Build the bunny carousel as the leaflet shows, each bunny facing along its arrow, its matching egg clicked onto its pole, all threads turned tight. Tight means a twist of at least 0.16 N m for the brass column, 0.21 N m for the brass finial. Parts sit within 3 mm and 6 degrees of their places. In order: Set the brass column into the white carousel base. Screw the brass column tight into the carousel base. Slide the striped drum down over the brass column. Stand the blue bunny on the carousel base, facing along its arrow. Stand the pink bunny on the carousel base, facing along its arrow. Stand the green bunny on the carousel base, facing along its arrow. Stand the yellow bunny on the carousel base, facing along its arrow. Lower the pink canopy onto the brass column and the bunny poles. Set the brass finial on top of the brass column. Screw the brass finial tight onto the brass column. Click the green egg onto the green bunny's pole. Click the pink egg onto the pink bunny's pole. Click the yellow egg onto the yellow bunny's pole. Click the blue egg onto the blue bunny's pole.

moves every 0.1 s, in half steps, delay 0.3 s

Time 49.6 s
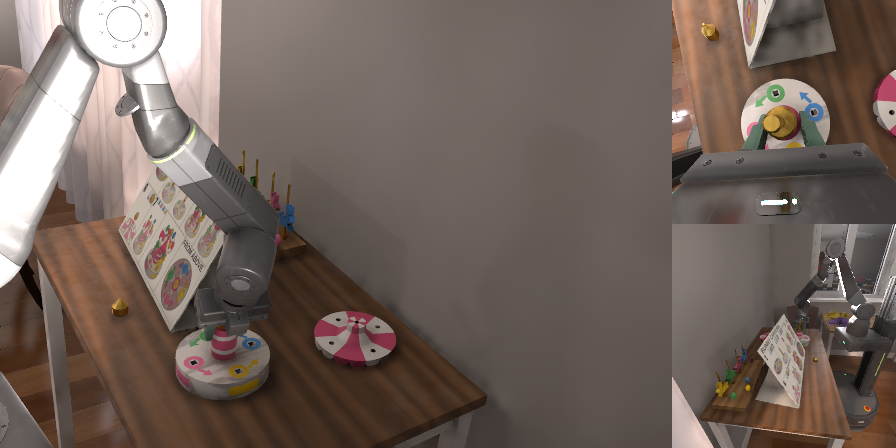C527 R468677484482587546593499537043e438542447

hold
hold
hold
hold
hold
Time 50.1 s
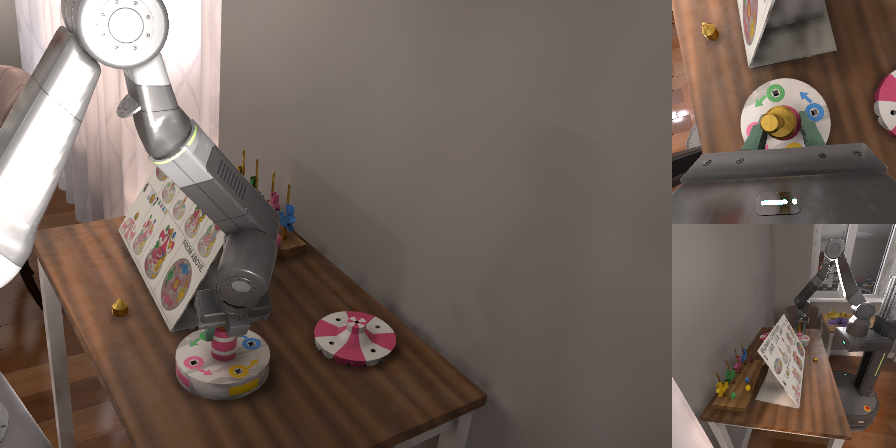C527 R468677484482587546593500537043e439542447

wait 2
R497472500
R497444500
R497418500
R497404500
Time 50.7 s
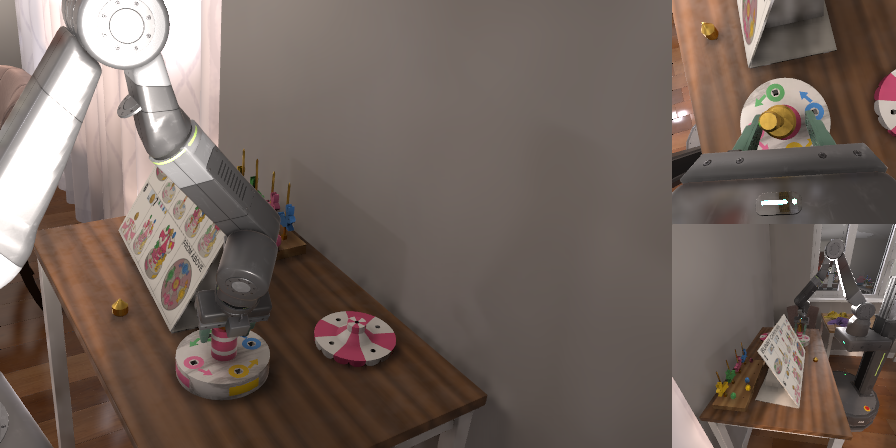C527 R468677484482587546593500537060e439542447

R499390499496498498500
R500382497489496497490
R499380496478490490500
R500384492464486484481
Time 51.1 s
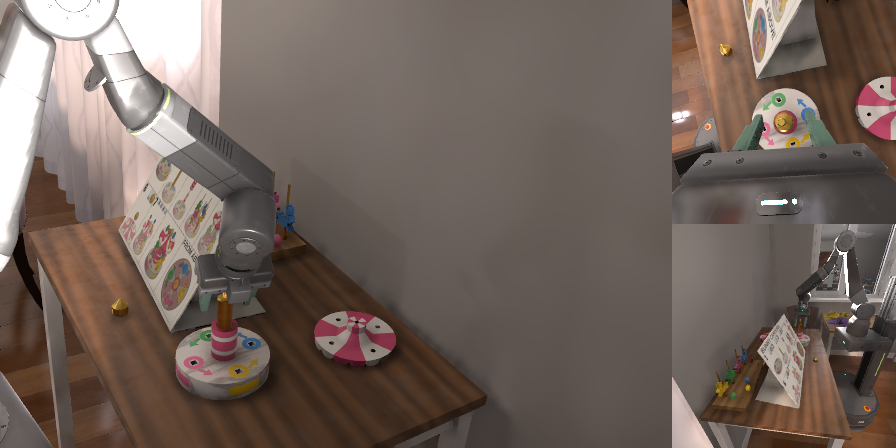C527 R468659484482587546593500537060e427534441

R501394489457484479500
R503406489456484478491
R503426492464486481500
R503448495474488486500
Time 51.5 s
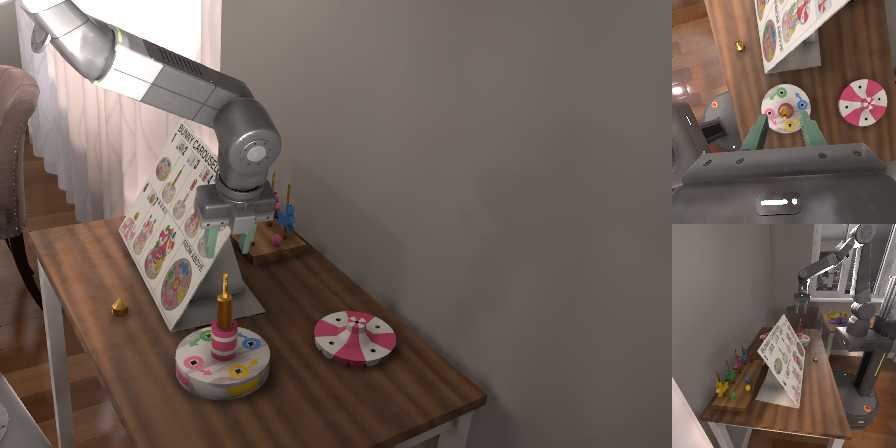C527 R469633482488596526590499544041e408526433

R502470496485492492500
R502482496492496497500
R500492497496498498500
hold
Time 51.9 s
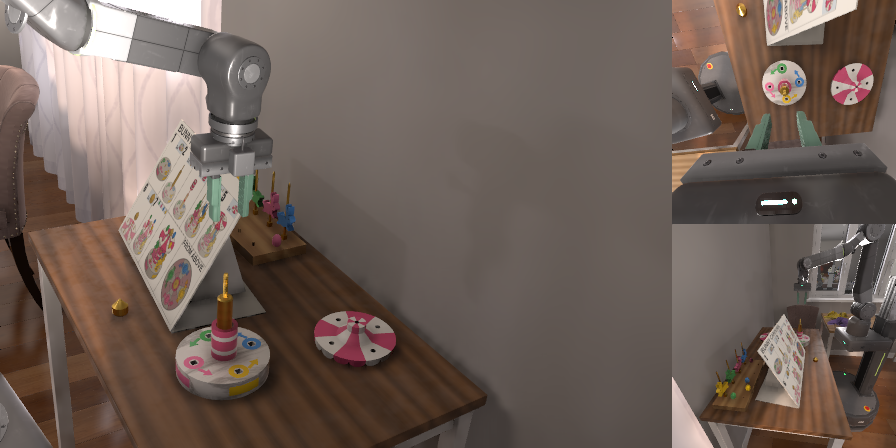C527 R469619481499600502585500553036e400524431

hold
hold
hold
B500501500
